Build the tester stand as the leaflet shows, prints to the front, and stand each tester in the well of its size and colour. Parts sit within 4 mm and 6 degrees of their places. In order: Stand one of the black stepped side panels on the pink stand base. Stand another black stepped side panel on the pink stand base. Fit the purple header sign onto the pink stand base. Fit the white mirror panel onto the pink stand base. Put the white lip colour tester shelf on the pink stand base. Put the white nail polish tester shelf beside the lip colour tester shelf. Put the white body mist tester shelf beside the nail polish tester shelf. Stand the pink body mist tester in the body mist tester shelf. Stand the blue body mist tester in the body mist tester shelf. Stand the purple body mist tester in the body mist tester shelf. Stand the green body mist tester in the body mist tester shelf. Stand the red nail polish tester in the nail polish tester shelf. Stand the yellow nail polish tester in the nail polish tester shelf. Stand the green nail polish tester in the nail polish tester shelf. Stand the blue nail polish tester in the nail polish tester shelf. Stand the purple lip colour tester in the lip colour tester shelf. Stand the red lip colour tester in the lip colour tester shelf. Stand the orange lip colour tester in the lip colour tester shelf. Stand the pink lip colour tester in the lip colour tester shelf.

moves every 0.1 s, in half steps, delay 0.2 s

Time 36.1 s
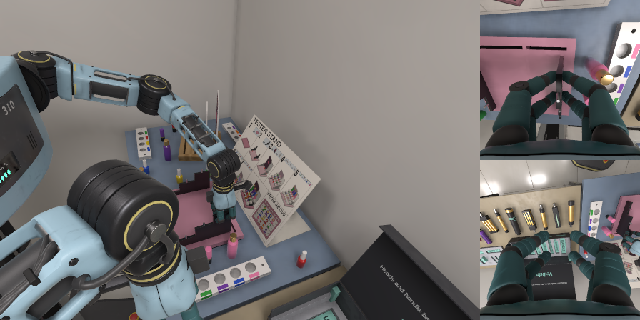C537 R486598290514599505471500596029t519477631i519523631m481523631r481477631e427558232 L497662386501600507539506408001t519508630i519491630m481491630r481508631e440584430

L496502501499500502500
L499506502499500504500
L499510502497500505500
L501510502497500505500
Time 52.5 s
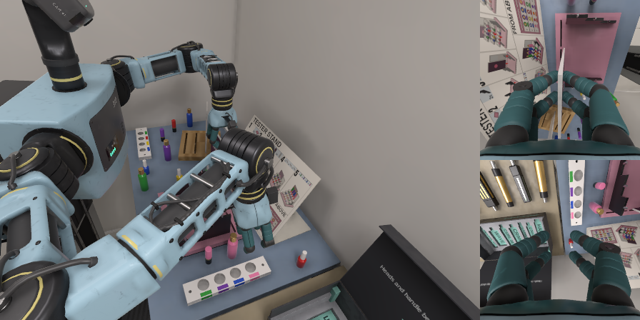C537 R514614333514599505471500596029t519477631i519523631m481523631r481477631e455574275 L494619421505600496407503462000t519509630i519493631m481493631r481509631e460575492

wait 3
L498500501501498498500
L498504501503496497500
L498508499505496495500
L498510499
L498510499
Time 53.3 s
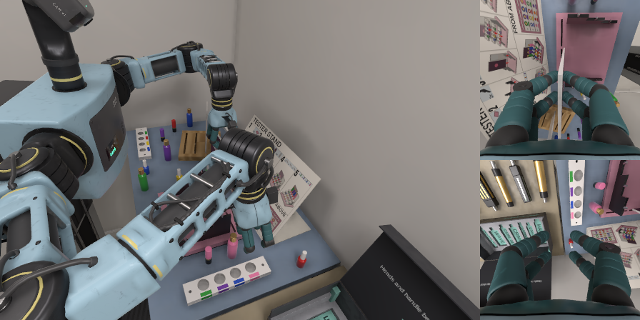C537 R514614333514599505471500596029t519477631i519523631m481523631r481477631e455574275 L494620421506600497408505461000t519509630i519493631m481493631r481509631e460575492

L498510501
L498510501
L496510501
L496508501
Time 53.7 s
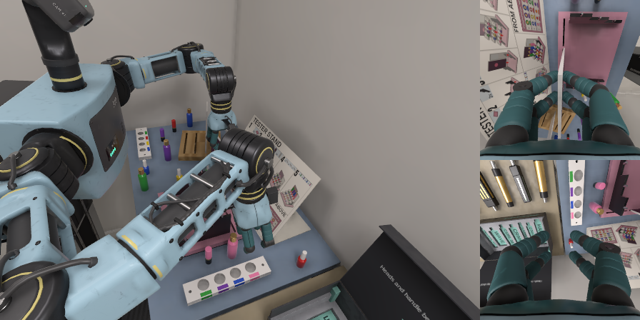C537 R514614333514599505471500596029t519477631i519523631m481523631r481477631e455574275 L494622421508600498408506461000t519509630i519493631m481493631r481509631e461575492

hold
L500502500
L504502499
L507502496
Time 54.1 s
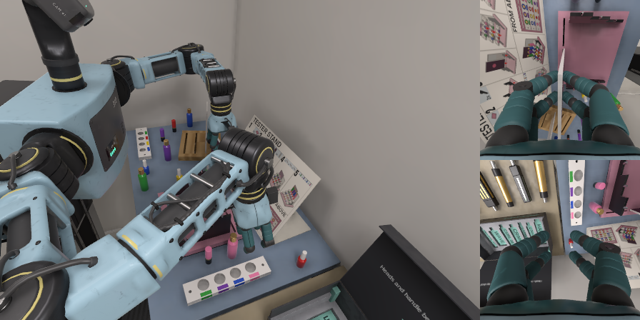C537 R514614333514599505471500596029t519477631i519523631m481523631r481477631e455574275 L494623420508600498408506461000t519509630i519493631m481493631r481509631e461576492

L509500495
L511500495
L511498493499500498500
L508500492
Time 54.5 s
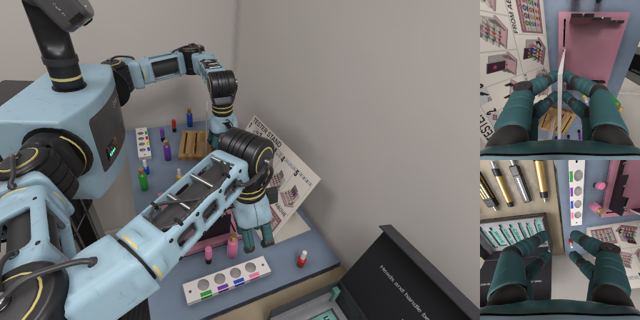C537 R514614333514599505471500596029t519477631i519523631m481523631r481477631e455574275 L496623420507600498408506461000t519509630i519493631m481493631r481509631e461576491

L508500492
L506500490
L506498490
L503498489
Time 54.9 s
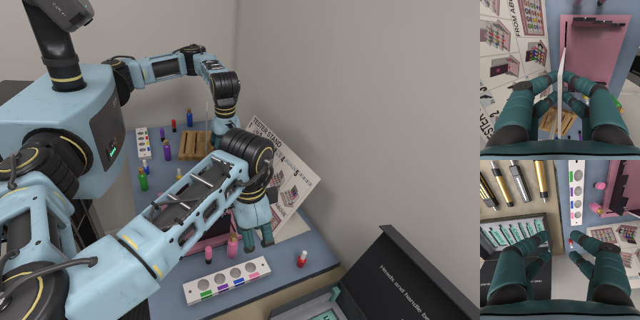C537 R514614333514599505471500596029t519477631i519523631m481523631r481477631e455574275 L498624418508600498408506461000t519509630i519493631m481493631r481509631e463576489

L503498489t500482490m500530478
L503498489
L506498490
L502498493
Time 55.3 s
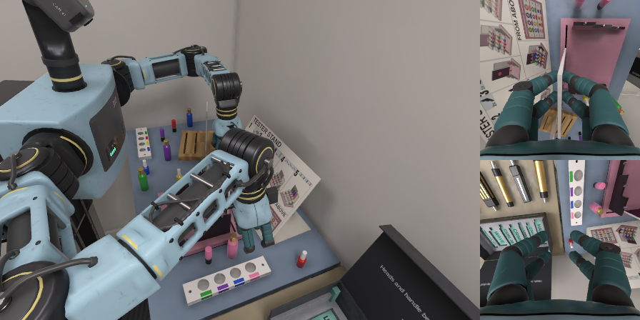C537 R514614333514599505471500596029t519477631i519523631m481523631r481477631e455574275 L499624416508600498408506461000t519509630i519493631m481493631r481509631e464576487

L498498499
L491498505
L488500509
L487500512
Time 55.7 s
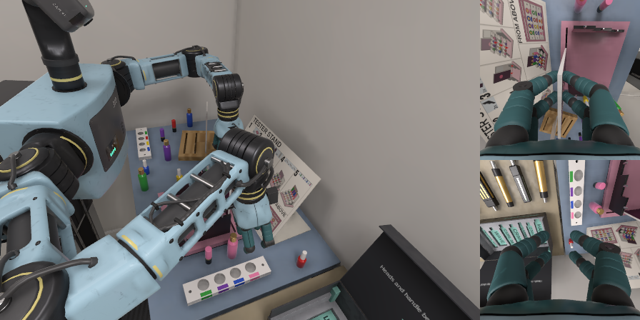C537 R514614333514599505471500596029t519477631i519523631m481523631r481477631e455574275 L500624415508600498408506461000t519509630i519493631m481493631r481509631e465576486

L487500512
L489498511
L489500511e494492508
L488500509e494494508
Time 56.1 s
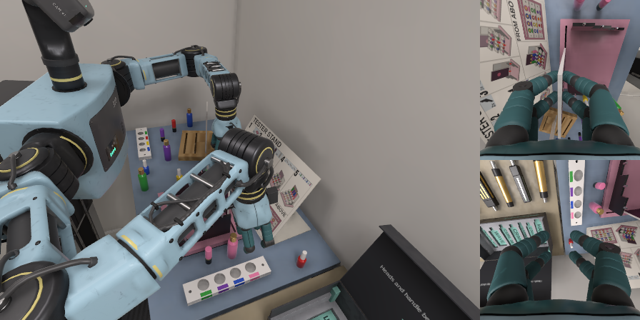C537 R514614333514599505471500596029t519477631i519523631m481523631r481477631e455574275 L498624416508600498408507461000t519509630i519493631m481493631r481509631e464576488

L487500512
L489500511
L491498513
L491498515502500501500
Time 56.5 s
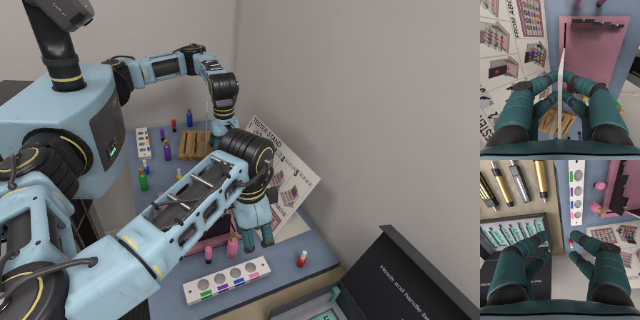C537 R514614333514599505471500596029t519477631i519523631m481523631r481477631e455574275 L496624418508600498408507461000t519509630i519493631m481493631r481509631e462575490

L494498516
L494498516502500501500
L493498514502500501500
L493498512
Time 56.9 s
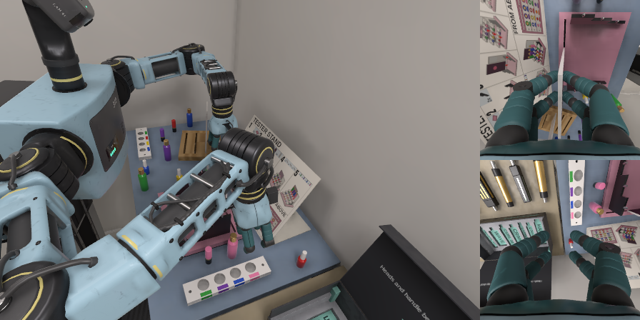C537 R514614333514599505471500596029t519477631i519523631m481523631r481477631e455574275 L496624420508600499408507461000t519509630i519493631m481493631r481509631e461575491

hold
L497500503502500501500
L499502496
L500506494504500501500
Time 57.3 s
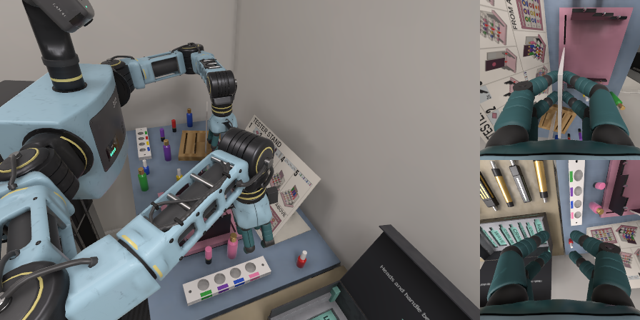C537 R514614333514599505471500596029t519477631i519523631m481523631r481477631e455574275 L495624422507600499408507461000t519509630i519493631m481493631r481509631e460576492

L500508492506500500500
L500510492
L500510494504500501500
L501510496i500531480m500531477
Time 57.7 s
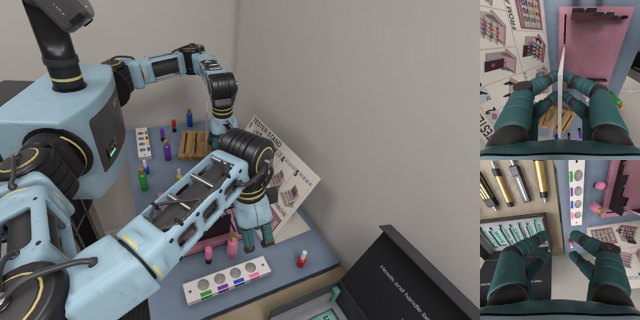C537 R514614333514599505471500596029t519477631i519523631m481523631r481477631e455574275 L495625421507600501408507461000t519509630i519493631m481493631r481509631e462576491

L499512498
L499512498
L499512496
L499512496
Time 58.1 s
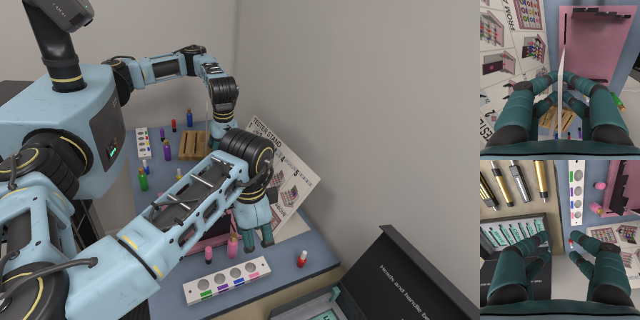C537 R514614333514599505471500596029t519477631i519523631m481523631r481477631e455574275 L496627420506600503408507461000t519509630i519493631m481493631r481509631e463577489

L498508499
hold
hold
hold
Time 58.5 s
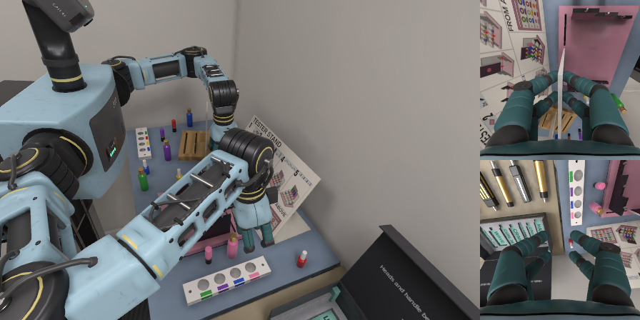C537 R514614333514599505471500596029t519477631i519523631m481523631r481477631e455574275 L496629419506600503408507461000t519509630i519493631m481493630r481509631e463577488

L499500502
hold
L498500501
hold
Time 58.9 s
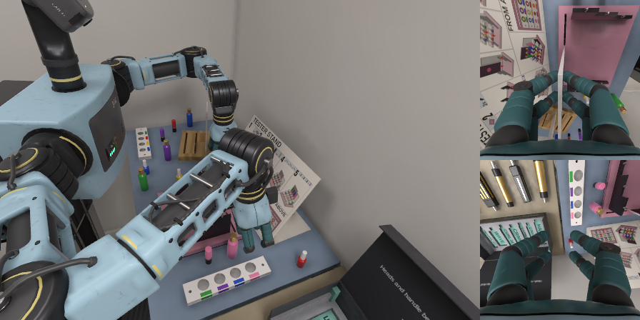C537 R514614333514599505471500596029t519477631i519523631m481523631r481477631e455574275 L496629419506600503408507461000t519509630i519493631m481493630r481509631e463577488

L496498501
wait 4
Lt500491496i500517492m500517491r500483492
Lt500499500i500499500m500500499r500499500
L499500502t500502500i500498500m500498500r500502500
Lt500504500i500496500m500496500r500504500
hold
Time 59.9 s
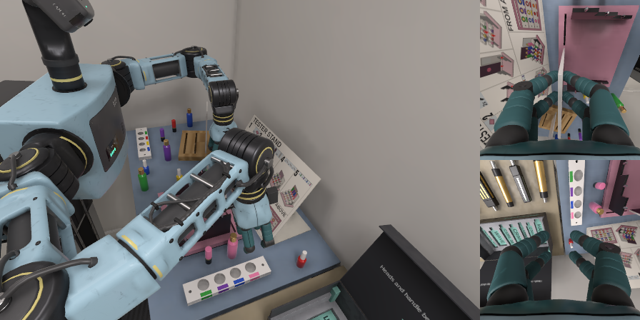C537 R514614333514599505471500596029t519477631i519523631m481523631r481477631e455574275 L496629419506600503408507461001t519510630i519493631m481492631r481509631e463577488

L498500501
Li500495500m500497500r500502500
Lm500497500r500502500
Lt500501501m500497500
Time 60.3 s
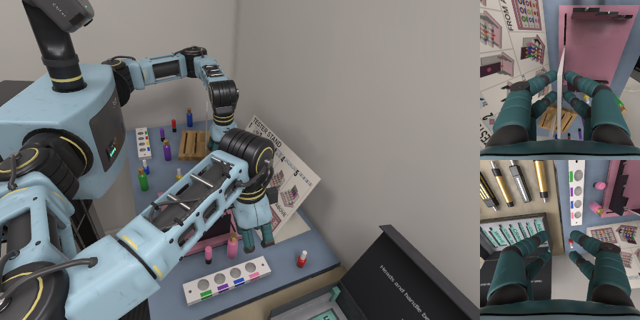C537 R514614333514599505471500596029t519477631i519523631m481523631r481477631e455574275 L496629419506600503408507461008t519513630i519489631m481489631r481513631e463577488

hold
hold
hold
hold
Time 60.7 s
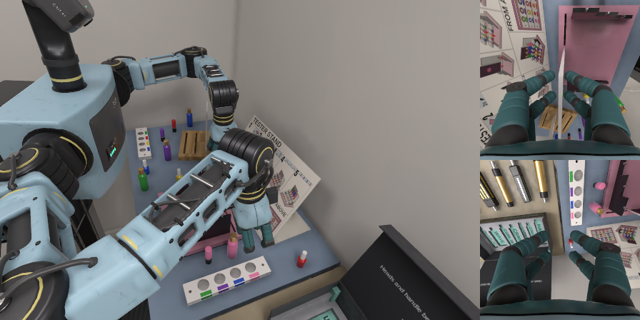C537 R514614333514599505471500596029t519477631i519523631m481523631r481477631e455574275 L496629419506600503408507461013t519514631i519485631m481486631r481515631e463577488

hold
hold
hold
Lt500506500i500494500m500494500r500506500
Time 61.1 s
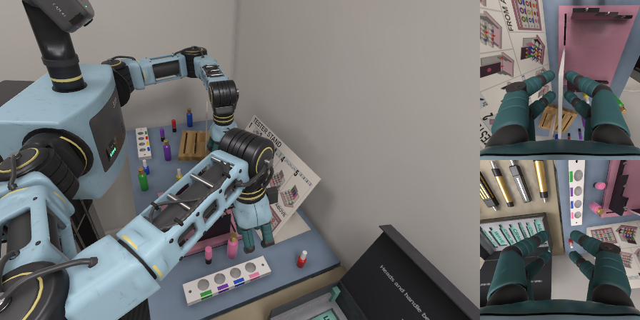C537 R514614333514599505471500596029t519477631i519523631m481523631r481477631e455574275 L496629419506600503408507461014t519515631i519485631m481485631r481515631e463577488

hold
Lm500494500
hold
Lt500501500
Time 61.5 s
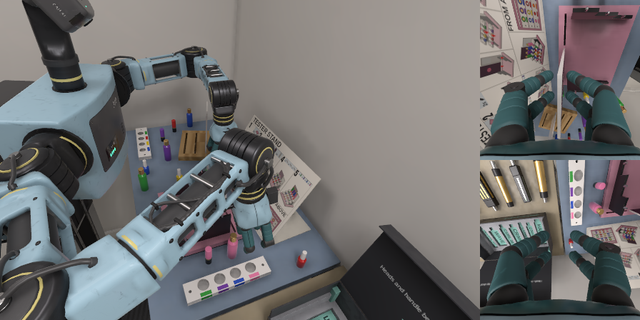C537 R514614333514599505471500596029t519477631i519523631m481523631r481477631e455574275 L496629419506600503408507461021t519519631i519481632m481482631r481518631e463577488

hold
L498488501
L498470501
L498446501
L496424501
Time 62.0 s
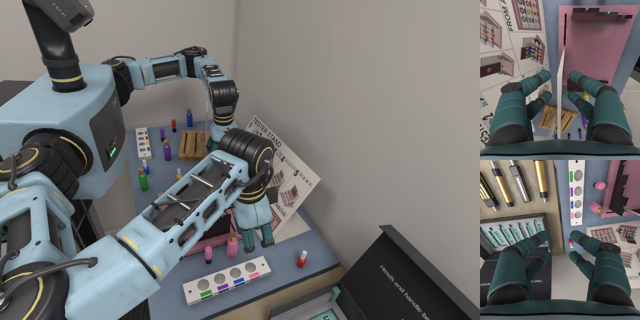C537 R514614333514599505471500596029t519477631i519523631m481523631r481477631e455574275 L496628419506600503408507461026t519521631i519479632m481479631r481521631e463576488

L493420514t500497499i500505498m500503499r500496498
L490432532501504502500t500494498i500510497m500508498r500491497
L482456565499506502500t500498499i500503499m500502499r500497499
L472482598499510504500t500497500i500506499m500505499r500494499
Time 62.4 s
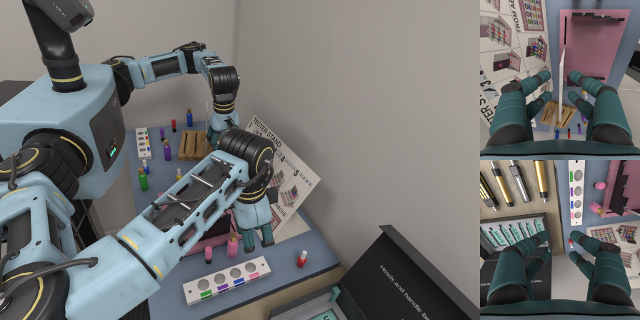C537 R514614333514599505471500596029t519477631i519523631m481523631r481477631e455574275 L496616420506600503408507461023t519520631i519481631m481480631r481519631e462572489

L466500627499512504500t500502501i500496501m500498501r500504501e416512591
L461508641499514504500t500502501r500504501
L459512648500514506500
L459512648500514506500m500498501r500502501
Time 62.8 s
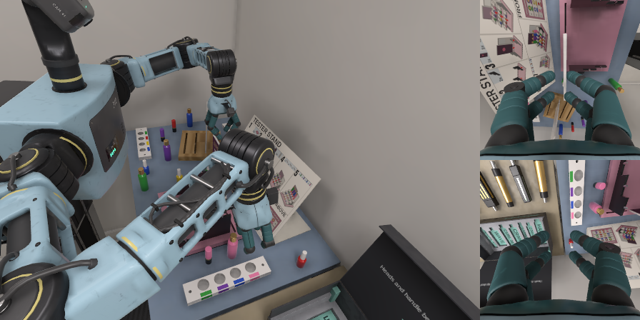C537 R514614333514599505471500596029t519477631i519523631m481523631r481477631e455574275 L492613436505600502406505467016t519517630i519485630m481483630r481516630e450573503

L459514648500516506500r500501501
L459514648500516506500
L459514650502516506500
L459512650502514506500
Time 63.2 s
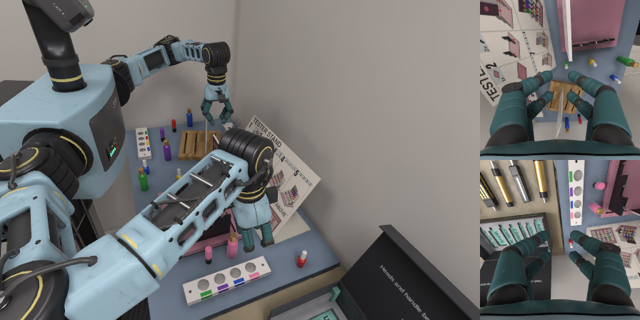C537 R514614333514599505471500596029t519477631i519523631m481523631r481477631e455574275 L485615461503600500403502475021t519519631i519481631m481481631r481519631e429578515

L459512648502514506500
L459512648502514506500
L462516636502514506500
L464520621501512504500
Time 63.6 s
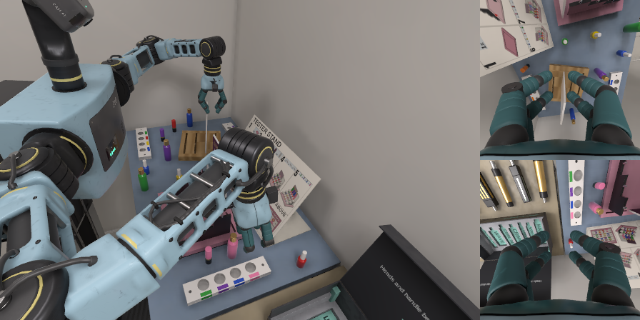C537 R514614333514599505471500596029t519477631i519523631m481523631r481477631e455574275 L479617485500600499401500484021t519519631i519481631m481481631r481519631e410580519

L473526592503510503500
L481534559
L490530532
L493520512
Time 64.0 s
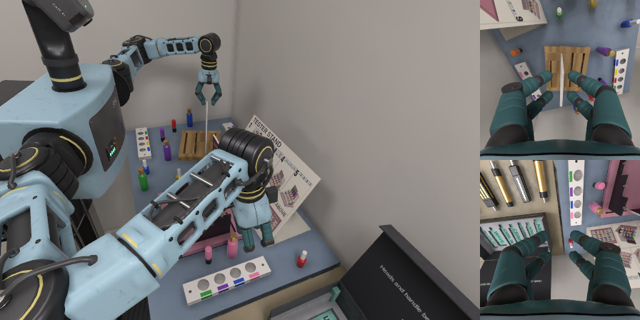C537 R514614333514599505471500596029t519477631i519523631m481523631r481477631e455574275 L474620504497600499400497490021t519519631i519481631m481481631r481519631e401581518

L497508503
hold
L498500499500500500500
hold
